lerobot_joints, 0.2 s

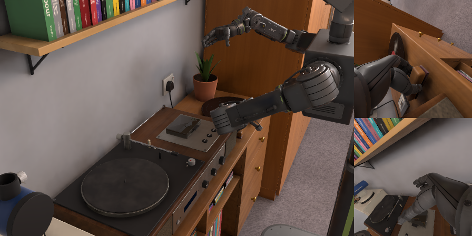R joints 58 55 -41 122 -101 47 -99, 505 -72 448, -5 91 -42, 100 5 -3, 81, tips 13 -10 103, 18 89 104, 3 90 105, -11 90 102, -24 88 86. L joints 58 6 -106 92 21 -51 10, 411 -135 33, 49 14 -86, 0 99 15, 25, tips 13 -18 104, 17 -57 105, 3 -55 105, -11 -52 103, -23 -52 92. Torso joints 726. Camera -10 1252 905, 40 -77 -49, -89 -46 0
{"right_j1.pos": 58.3, "right_j2.pos": 55.0, "right_j3.pos": -41.5, "right_j4.pos": 122.0, "right_j5.pos": -100.7, "right_j6.pos": 47.3, "right_j7.pos": -98.6, "right_grip.pos": 100, "right_thumb_x.pos": 12.5, "right_thumb_y.pos": -10.3, "right_thumb_z.pos": 103.3, "right_index_x.pos": 17.8, "right_index_y.pos": 89.0, "right_index_z.pos": 104.3, "right_middle_x.pos": 3.3, "right_middle_y.pos": 89.6, "right_middle_z.pos": 105.3, "right_ring_x.pos": -10.6, "right_ring_y.pos": 89.9, "right_ring_z.pos": 102.2, "right_little_x.pos": -23.6, "right_little_y.pos": 87.9, "right_little_z.pos": 85.8, "left_j1.pos": 58.3, "left_j2.pos": 5.6, "left_j3.pos": -105.5, "left_j4.pos": 92.3, "left_j5.pos": 21.3, "left_j6.pos": -51.2, "left_j7.pos": 10.0, "left_grip.pos": 32, "left_thumb_x.pos": 13.3, "left_thumb_y.pos": -18.0, "left_thumb_z.pos": 104.4, "left_index_x.pos": 17.3, "left_index_y.pos": -56.7, "left_index_z.pos": 105.2, "left_middle_x.pos": 3.2, "left_middle_y.pos": -55.3, "left_middle_z.pos": 104.9, "left_ring_x.pos": -10.9, "left_ring_y.pos": -52.5, "left_ring_z.pos": 102.7, "left_little_x.pos": -22.8, "left_little_y.pos": -52.0, "left_little_z.pos": 91.6, "t1.pos": 726.5}

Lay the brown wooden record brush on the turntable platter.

{"right_j1.pos": 58.3, "right_j2.pos": 55.0, "right_j3.pos": -41.5, "right_j4.pos": 122.0, "right_j5.pos": -100.7, "right_j6.pos": 47.4, "right_j7.pos": -98.6, "right_grip.pos": 100, "right_thumb_x.pos": 12.5, "right_thumb_y.pos": -10.3, "right_thumb_z.pos": 103.3, "right_index_x.pos": 17.8, "right_index_y.pos": 89.0, "right_index_z.pos": 104.3, "right_middle_x.pos": 3.3, "right_middle_y.pos": 89.6, "right_middle_z.pos": 105.3, "right_ring_x.pos": -10.6, "right_ring_y.pos": 89.9, "right_ring_z.pos": 102.2, "right_little_x.pos": -23.6, "right_little_y.pos": 87.8, "right_little_z.pos": 85.8, "left_j1.pos": 63.6, "left_j2.pos": 7.2, "left_j3.pos": -102.6, "left_j4.pos": 101.0, "left_j5.pos": 26.0, "left_j6.pos": -59.2, "left_j7.pos": 12.1, "left_grip.pos": 13, "left_thumb_x.pos": 13.7, "left_thumb_y.pos": -35.3, "left_thumb_z.pos": 99.6, "left_index_x.pos": 17.4, "left_index_y.pos": -46.4, "left_index_z.pos": 102.5, "left_middle_x.pos": 3.3, "left_middle_y.pos": -51.6, "left_middle_z.pos": 103.7, "left_ring_x.pos": -10.5, "left_ring_y.pos": -49.0, "left_ring_z.pos": 101.7, "left_little_x.pos": -22.6, "left_little_y.pos": -52.8, "left_little_z.pos": 91.6, "t1.pos": 726.1}
